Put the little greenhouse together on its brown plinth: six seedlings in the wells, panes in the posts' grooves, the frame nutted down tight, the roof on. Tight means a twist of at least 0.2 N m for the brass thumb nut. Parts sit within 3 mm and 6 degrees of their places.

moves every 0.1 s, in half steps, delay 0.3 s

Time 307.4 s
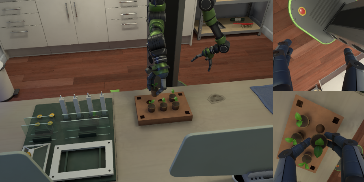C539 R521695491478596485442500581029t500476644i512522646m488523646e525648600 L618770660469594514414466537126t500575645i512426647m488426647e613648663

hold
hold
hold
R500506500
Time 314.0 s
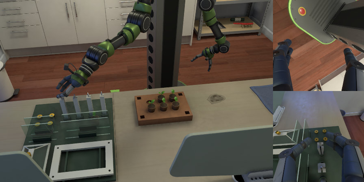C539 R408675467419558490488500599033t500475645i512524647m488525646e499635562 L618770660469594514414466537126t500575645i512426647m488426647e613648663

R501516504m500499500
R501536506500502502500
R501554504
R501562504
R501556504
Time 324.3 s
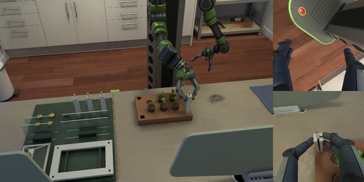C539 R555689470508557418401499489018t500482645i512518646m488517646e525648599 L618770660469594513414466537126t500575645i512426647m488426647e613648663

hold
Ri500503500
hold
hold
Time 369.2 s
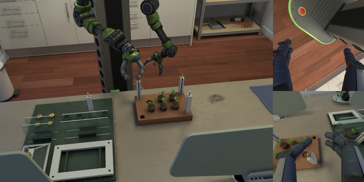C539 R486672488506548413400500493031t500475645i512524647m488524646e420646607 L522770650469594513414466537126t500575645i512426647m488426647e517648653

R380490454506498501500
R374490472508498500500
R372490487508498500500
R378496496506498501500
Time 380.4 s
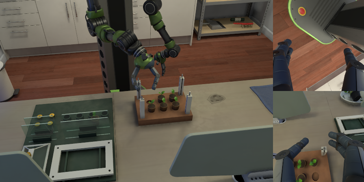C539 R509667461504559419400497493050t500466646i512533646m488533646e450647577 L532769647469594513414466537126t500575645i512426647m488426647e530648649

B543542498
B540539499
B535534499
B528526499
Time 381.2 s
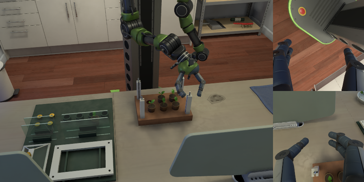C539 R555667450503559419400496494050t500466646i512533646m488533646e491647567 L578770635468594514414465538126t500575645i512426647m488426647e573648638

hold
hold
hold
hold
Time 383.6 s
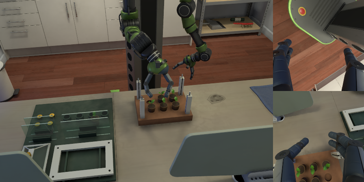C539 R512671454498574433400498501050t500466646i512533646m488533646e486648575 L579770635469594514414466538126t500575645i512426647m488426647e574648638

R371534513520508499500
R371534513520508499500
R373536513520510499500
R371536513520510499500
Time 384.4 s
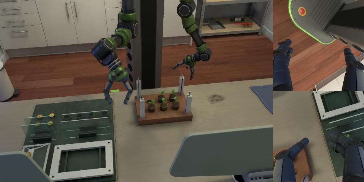C539 R468683458495588452401500510050t500466646i512533646m488533646e481647566 L579770635469594514414466538126t500575645i512426647m488426647e574648638

R424550508510504500500
R450550506
R477534506
R491516504
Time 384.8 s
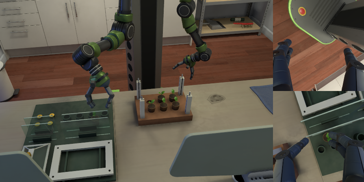C539 R448691460495592461401501514050t500466646i512533646m488533646e475646559 L579770635469594514414466538126t500575645i512426647m488426647e574648638

hold
hold
hold
hold
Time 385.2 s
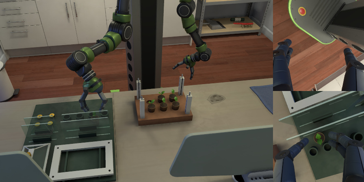C539 R444696460495593463401500514050t500466646i512533646m488533646e474645558 L579770635469594514414466538126t500575645i512426647m488426647e574648638

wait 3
R500510502
R500526502
R500542502
R500550502
R500552502
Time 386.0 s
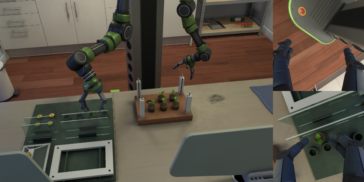C539 R444697460495593463401500514050t500466646i512533646m488533646e474645558 L579770635469594514414466538126t500575645i512426647m488426647e574648638

R500550502
R500542502
R501532504
R501518504
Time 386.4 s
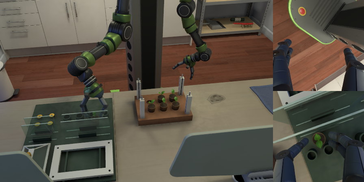C539 R444706460495593463401500514050t500466646i512533646m488533646e473645557 L579770635469594514414466538126t500575645i512426647m488426647e574648638

hold
hold
hold
Rt500505500i500496500m500496500
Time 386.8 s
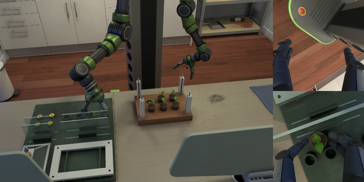C539 R444711460495593463401500514050t500466646i512533646m488533646e473645557 L579770635469594514414466538126t500575645i512426647m488426647e574648638

Rt500512500i500488500m500488500
Rt500512500
Rt500501499i500496500m500496500
Rt500504499i500498500m500498500
Rt500507498i500496499m500497499
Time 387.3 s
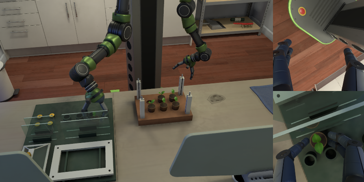C539 R444712460495593463401500514037t500473646i512527646m488527646e473645557 L579770635469594514414466538126t500575645i512426647m488426647e574648638

Rt500510497i500494498m500495498
Rt500508498m500494498
Rt500508498i500492498m500493498
hold
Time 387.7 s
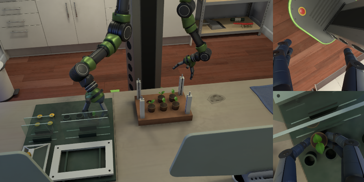C539 R444712460495593463401500514031t500476645i512525647m488524646e473645557 L579770635469594514414466538126t500575645i512426647m488426647e574648638

hold
R505478503
R510458506500502500500
R528438514500508500500
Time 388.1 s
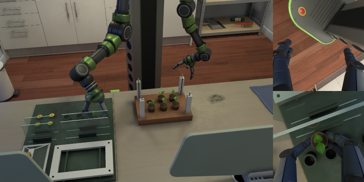C539 R444712460495593463401500514030t500477645i512524646m488523646e473645557 L579770635469594514414466538126t500575645i512426647m488426647e574648638

R549430523500516500500
R574426531500524500500
R590428540500530500500
R602430545500534500500
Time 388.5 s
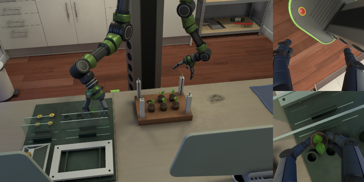C539 R446705461494593463401500517030t500477645i512524646m488523646e477646561 L579770635469594514414466538126t500575645i512426647m488426647e574648638

R604434546500536500500
R606436546500538500500
R607440548498540499500
R609442547498540499500
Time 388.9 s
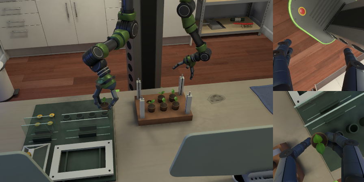C539 R461693468487593465406499534030t500477645i512524646m488523646e485648575 L579770635469594514414466538126t500575645i512426647m488426647e574648638

R611446549498540499500
R610448547500538498500
R613454548500538498500
R613470548500536498500
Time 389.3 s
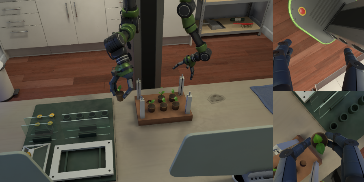C539 R480683476479593469417499555030t500477645i512524646m488523646e487647588 L579770635469594514414466538126t500575645i512426647m488426647e574648638

R613492548500534498500
R595534542500530498500
R572570532500524498500
R542596519
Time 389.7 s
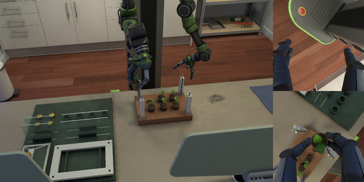C539 R499676484472593474431499572030t500477645i512524646m488523646e481647592 L579770635469594514414466538126t500575645i512426647m488426647e574648638

R519602510500506500500
R505590505
R499572504
R499544502
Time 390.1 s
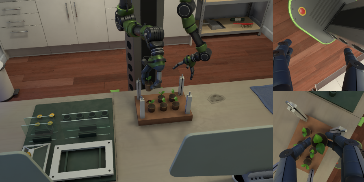C539 R511688489469593478441500581030t500477645i512524646m488523646e478647592 L579770635469594514414466538126t500575645i512426647m488426647e574648638

R499522502
hold
hold
hold
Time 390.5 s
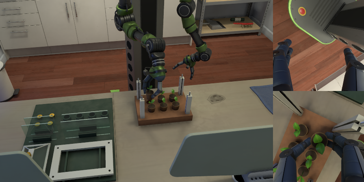C539 R511699489469593478441499581030t500477645i512524646m488523646e478647592 L579770635469594514414466538126t500575645i512426647m488426647e574648638

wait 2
R500506500
R500516498
R500526498
R500532498
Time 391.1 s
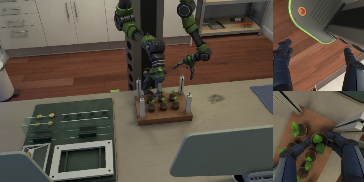C539 R511700489469593478441499581030t500477645i512524646m488523646e478647592 L579770635469594514414466538126t500575645i512426647m488426647e574648638

R500532500
R500526500
R500516502
hold
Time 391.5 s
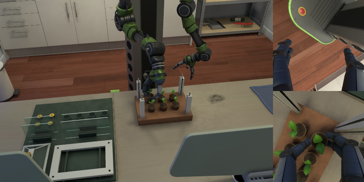C539 R511704489469593478441499581030t500477645i512524646m488523646e478647592 L579770635469594514414466538126t500575645i512426647m488426647e574648638

hold
hold
R498500500
hold
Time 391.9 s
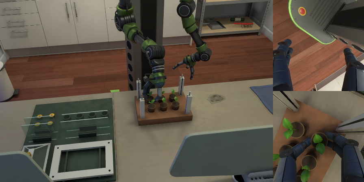C539 R511707489469593478441499581030t500477645i512524646m488523646e478647592 L579770635469594514414466538126t500575645i512426647m488426647e574648638

Rt500504499i500496499m500497499
Rt500499500i500499500m500499500
Rt500498500i500502500m500502500
Rt500497500i500503500m500503500
Rt500497500i500504500m500504500
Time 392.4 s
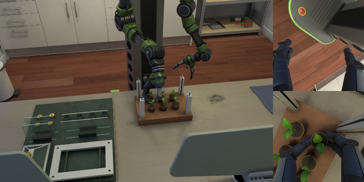C539 R511707489469593478441499581030t500477645i512524646m488524646e478647592 L579770635469594514414466538126t500575645i512426647m488426647e574648638

Rt500492500i500508500m500508500
Ri500506500
Rt500494500
hold
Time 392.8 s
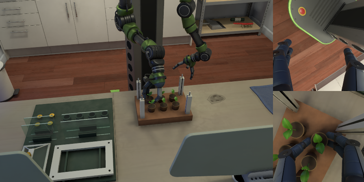C539 R511707489469593478441499581039t500472645i512529647m488528646e478647592 L579770635469594514414466538126t500575645i512426647m488426647e574648638

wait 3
R500490502
R500476502
R500454502
R498436500
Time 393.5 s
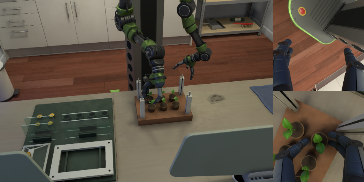C539 R511707489469593478441499581049t500466645i512533646m488533646e478647592 L579770635469594514414466538126t500575645i512426647m488426647e574648638

R498418500
R498402500
R500392502
R500390502
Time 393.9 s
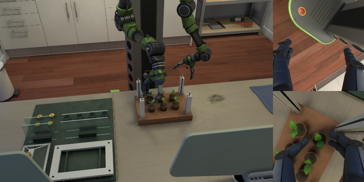C539 R511699489469593478441500581050t500466645i512533646m488533646e478647592 L579770635469594514414466538126t500575645i512426647m488426647e574648638

R500398502
R498410500
R498434500
R498462500
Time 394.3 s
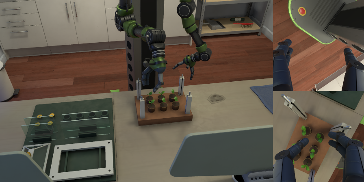C539 R511681489470593478441500581050t500466645i512533646m488533646e479647590 L579770635469594514414466538126t500575645i512426647m488426647e574648638

hold
hold
hold
hold
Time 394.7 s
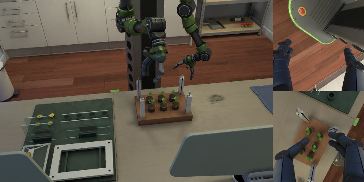C539 R511671489469593478441500581050t500466645i512533646m488533646e480647588 L579770635469594514414466538126t500575645i512426647m488426647e574648638

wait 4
R498500500 B498496500
B493486500
B488474501
B486470501
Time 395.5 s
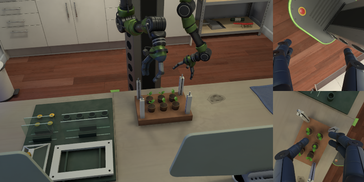C539 R511671489469593478441499581050t500466645i512533646m488533646e480647588 L579770635469594514414466538126t500575645i512426647m488426647e573648638

B489476500
B495488500
hold
hold
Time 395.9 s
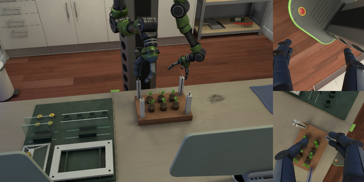C539 R497671487470593478441500581050t500466645i512533646m488533646e468647587 L565769634469594514414466538126t500575645i512426647m488426647e561648637

hold
hold
hold
R490500502500500498500
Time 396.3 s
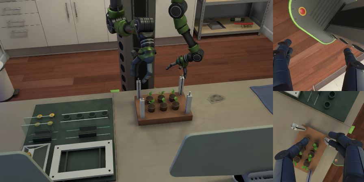C539 R499671487469592478441499580050t500466645i512533646m488533646e467647586 L567770634468594513414466538126t500575645i512426647m488426647e561648636

hold
R502498501
hold
hold
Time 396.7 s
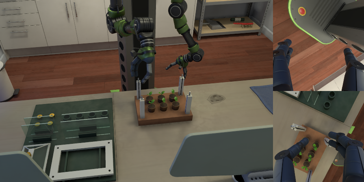C539 R497671487470593478441500581050t500466645i512533646m488533646e467647586 L565770634469594514414466538126t500575645i512426647m488426647e560648636

hold
R494500499
R480502493500502500500
R459504483500504500500
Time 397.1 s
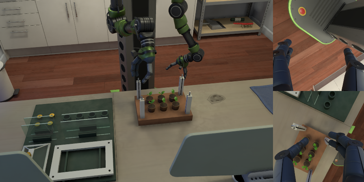C539 R498671487470593478441500581050t500466645i512533646m488533646e467647586 L566770634469594514414466538126t500575645i512426647m488426647e561648636

R433508471502508501500
R412510460502512501500
R395514451502514501500
R384516446502516501500
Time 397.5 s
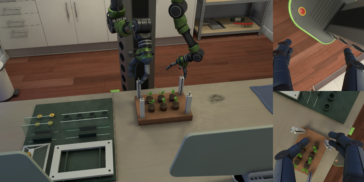C539 R492672484469593479442499582050t500466645i512533646m488533646e468647586 L566770634469594514414466538126t500575645i512426647m488426647e561648636

R379516443502518501500
R377516444505518503500
R377514444505518503500
R377514444505520503500
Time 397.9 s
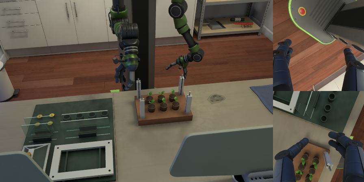C539 R473674476467593484450497587050t500466645i512533646m488533646e472648581 L566770634469594514414466538126t500575645i512426647m488426647e561648636

R377514444503520503500
R377514444503520503500
R377514444502520501500
R377514444504520501500
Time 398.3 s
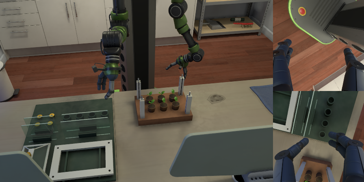C539 R452677466465593491460494592050t500466645i512533646m488533646e472648570 L566770634469594514414466538126t500575645i512426647m488426647e560648636

R377516444504520501500
R377516444505520503500
R377514444503520503500
R377514444502520501500
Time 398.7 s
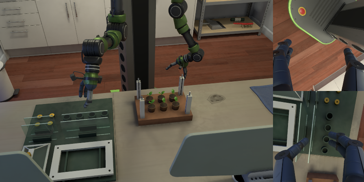C539 R431680456464593498472491596050t500466645i512533646m488533646e467646555 L566770633469594514414466538126t500575645i512426647m488426647e560648636

R379514443502518501500
R379514445502518501500
R386512448502516501500
R394510452502514500500
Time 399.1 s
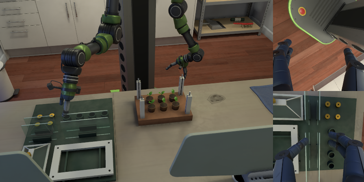C539 R410683446463593505483488598050t500466645i512533646m488533646e459640540 L566770633469594514414466538126t500575645i512426647m488426647e560648636

R412508460502510500500
R430506468500508500500
R460502481
R482498492
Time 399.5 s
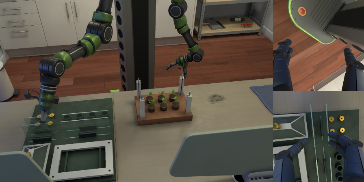C539 R391686437464593510492486599050t500466645i512533646m488533646e448630527 L566770633469594514414466538126t500575645i512426647m488426647e560648636

hold
hold
hold
hold
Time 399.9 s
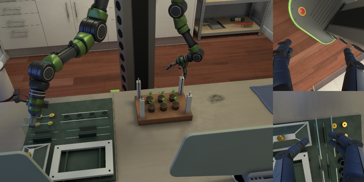C539 R386686435464593511494486599050t500466645i512533646m488533646e445627523 L566770633469594514414466538126t500575645i512426647m488426647e561648636

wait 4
Rt500508500i500492500m500492500
Rt500512500i500488500m500489500
Rt500512500i500488500m500489500
Rt500511500i500488500m500489500
Rt500502500i500498500m500499500
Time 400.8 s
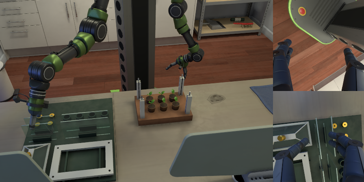C539 R386686435464593510494487599043t500470645i512530647m488530646e445627523 L566770633469594514414466538126t500575645i512426647m488426647e561648636

Rt500505498i500496499m500496499
Rt500503500i500497500m500496500
Rt500503500i500497500m500497500
Rt500505499i500496499m500497499
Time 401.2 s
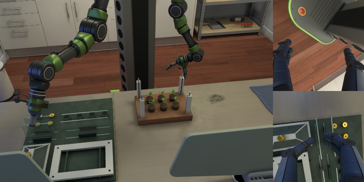C539 R386686435464593510494487599022t500480645i512519647m488520646e445627523 L566770633469594514414466538126t500575645i512426647m488426647e561648636

Rt500499500i500499500m500501500
Rt500502500i500498500m500498500
Rt500498501i500500501m500499501
Rt500501500i500499500m500499500
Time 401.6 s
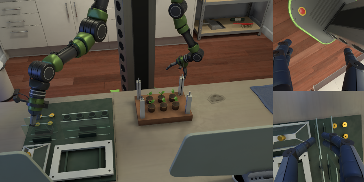C539 R386686435464593510494487599015t500484645i512515646m488517646e445627523 L566770633469594514414466538126t500575645i512426647m488426647e561648636

Rt500499501i500501501m500499501
Ri500501500
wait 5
R501506504
R501524506502502500500
R502538508
R503540505
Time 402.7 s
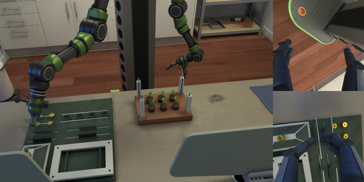C539 R386687435464593510494487599015t500483646i512516647m488515647e445627523 L566770633469594514414466538126t500575645i512426647m488426647e561648636

R503532505
R501518504
hold
hold
